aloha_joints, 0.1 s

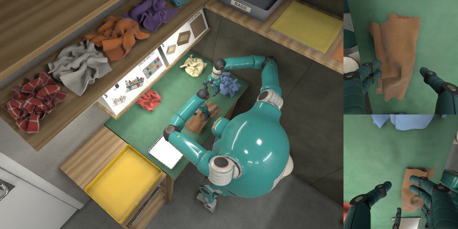R joints 43 77 -35 117 -91 83 46, 382 -293 101, 0 19 -98, -100 0 0, 38, tips 0 -28 146, 12 27 147, -12 27 147. L joints 82 11 -70 91 -109 90 93, 347 -127 64, 0 -7 -100, 100 -1 0, 82, tips 0 50 146, 12 -49 147, -12 -49 147. Torso joints 477. Base. Camera 11 637 1422, 30 -41 -86, -79 -61 1
[1.439, 0.197, -1.226, 1.588, -1.894, 1.566, 1.621, 0.65, 0.000, 0.050, 0.146, 0.012, -0.049, 0.147, -0.012, -0.049, 0.147, 0.755, 1.351, -0.607, 2.049, -1.587, 1.455, 0.807, 0.30, 0.000, -0.028, 0.146, 0.012, 0.027, 0.147, -0.012, 0.027, 0.147, 0.477, 0.000, 0.000, 0.000]

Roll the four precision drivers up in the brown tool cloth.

[1.461, 0.126, -1.241, 1.487, -1.901, 1.557, 1.599, 0.68, 0.000, 0.052, 0.146, 0.012, -0.051, 0.147, -0.012, -0.051, 0.147, 0.720, 1.387, -0.582, 2.029, -1.555, 1.425, 0.750, 0.31, 0.000, -0.029, 0.146, 0.012, 0.028, 0.147, -0.012, 0.028, 0.147, 0.477, 0.000, 0.000, 0.000]
